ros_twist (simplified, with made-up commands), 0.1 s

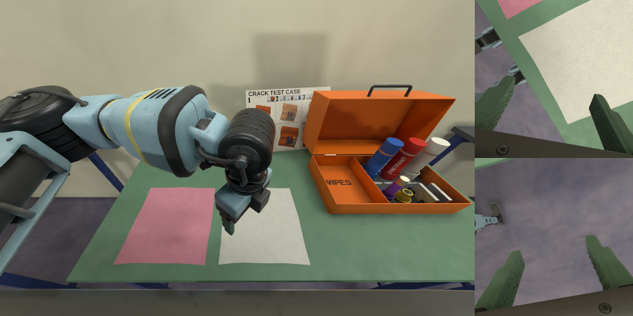R 103 -595 206, 0 -2 -100, -1 -100 2, 68. L 320 -12 207, 0 1 -100, 77 -64 -1, 82. Base. Head 0 44. Camera 148 0 550, 72 0 -70, 0 -100 0

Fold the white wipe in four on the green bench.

right_twist: {linear: {x: 0.129, y: 0.135, z: -0.034}, angular: {x: -0.01, y: -0.08, z: 0.54}}
right_gripper: {position: 0.064}
left_twist: {linear: {x: -0.011, y: 0.009, z: -0.037}, angular: {x: 0.00, y: -0.01, z: 0.32}}
left_gripper: {position: 0.082}
cmd_vel: {linear: {x: 0.000, y: 0.000}, angular: {z: 0.00}}
head: {pan: 0.00, tilt: 0.00}
